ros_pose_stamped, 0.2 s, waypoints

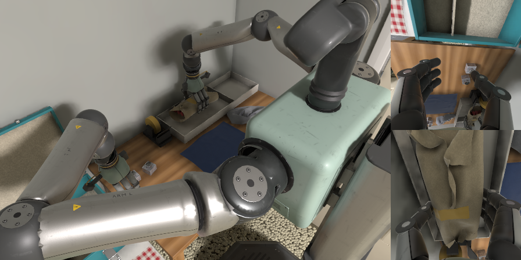R 659 -201 76, -1 0 -100, -100 -1 1, 84, tips 0 -52 145, 23 50 146, 0 50 147, -23 51 147. L 463 306 149, 13 -14 -98, 99 4 13, 59, tips 0 39 145, 23 -38 147, 0 -38 147, -23 -37 147. Base. Camera -94 495 886, 53 -49 -69, -70 -72 -3
right_pose: {position: {x: 0.6595, y: -0.2013, z: 0.0762}, orientation: {x: 0.710, y: -0.704, z: -0.004, w: 0.006}}
right_gripper: {position: 0.0844}
right_thumb: {thumb_x: 0.0000, thumb_y: -0.0518, thumb_z: 0.1450}
right_index: {index_x: 0.0230, index_y: 0.0498, index_z: 0.1465}
right_middle: {middle_x: 0.0000, middle_y: 0.0503, middle_z: 0.1465}
right_ring: {ring_x: -0.0230, ring_y: 0.0506, ring_z: 0.1465}
left_pose: {position: {x: 0.4634, y: 0.3058, z: 0.1494}, orientation: {x: 0.692, y: 0.715, z: -0.003, w: 0.095}}
left_gripper: {position: 0.0594}
left_thumb: {thumb_x: 0.0000, thumb_y: 0.0388, thumb_z: 0.1454}
left_index: {index_x: 0.0230, index_y: -0.0377, index_z: 0.1469}
left_middle: {middle_x: 0.0000, middle_y: -0.0383, middle_z: 0.1467}
left_ring: {ring_x: -0.0230, ring_y: -0.0375, ring_z: 0.1468}
base: {forward: 0.0000, left: 0.0000, turn_left: 0.000}

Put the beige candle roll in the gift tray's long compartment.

right_pose: {position: {x: 0.6671, y: -0.1997, z: 0.0601}, orientation: {x: 0.707, y: -0.707, z: -0.001, w: 0.003}}
right_gripper: {position: 0.0705}
right_thumb: {thumb_x: 0.0000, thumb_y: -0.0202, thumb_z: 0.1410}
right_index: {index_x: 0.0230, index_y: 0.0338, index_z: 0.1458}
right_middle: {middle_x: 0.0000, middle_y: 0.0334, middle_z: 0.1467}
right_ring: {ring_x: -0.0230, ring_y: 0.0339, ring_z: 0.1464}
left_pose: {position: {x: 0.4627, y: 0.3053, z: 0.1491}, orientation: {x: 0.692, y: 0.716, z: 0.001, w: 0.095}}
left_gripper: {position: 0.0598}
left_thumb: {thumb_x: 0.0000, thumb_y: 0.0392, thumb_z: 0.1454}
left_middle: {middle_x: 0.0000, middle_y: -0.0381, middle_z: 0.1469}
left_ring: {ring_x: -0.0230, ring_y: -0.0376, ring_z: 0.1469}
base: {forward: 0.0002, left: 0.0000, turn_left: 0.000}
